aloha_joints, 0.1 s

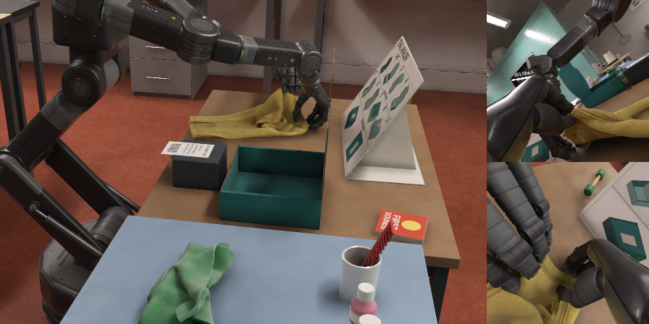R joints 75 4 -80 34 87 -62 -2, 606 -24 800, -39 4 -92, 79 53 -32, 27, tips 15 25 124, 21 67 125, 4 68 125, -13 68 121, -28 68 109. L joints 44 22 -41 62 132 -59 -94, 550 16 874, 14 -79 -60, -11 59 -80, 0, tips 14 -39 125, 22 -50 126, 3 -49 126, -12 -47 121, -27 -49 110. Torso joints 285. Base. Camera 685 -1744 1468, -13 89 -43, 99 16 3
[0.772, 0.377, -0.722, 1.074, 2.303, -1.024, -1.634, 0.00, 0.014, -0.039, 0.125, 0.022, -0.050, 0.126, 0.003, -0.049, 0.126, -0.012, -0.047, 0.121, -0.027, -0.049, 0.110, 1.309, 0.078, -1.394, 0.596, 1.527, -1.089, -0.039, 0.28, 0.015, 0.025, 0.124, 0.021, 0.067, 0.125, 0.004, 0.068, 0.125, -0.013, 0.068, 0.121, -0.028, 0.068, 0.109, 0.285, 0.000, 0.000, 0.000]

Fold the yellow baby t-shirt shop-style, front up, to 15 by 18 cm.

[0.771, 0.375, -0.722, 1.070, 2.304, -1.026, -1.636, 0.00, 0.016, -0.054, 0.120, 0.021, -0.042, 0.123, 0.004, -0.045, 0.124, -0.012, -0.046, 0.122, -0.027, -0.049, 0.110, 1.315, 0.110, -1.455, 0.658, 1.563, -1.052, 0.025, 0.12, 0.015, 0.034, 0.124, 0.021, 0.059, 0.125, 0.004, 0.060, 0.125, -0.013, 0.060, 0.122, -0.028, 0.064, 0.109, 0.285, 0.000, 0.000, 0.000]
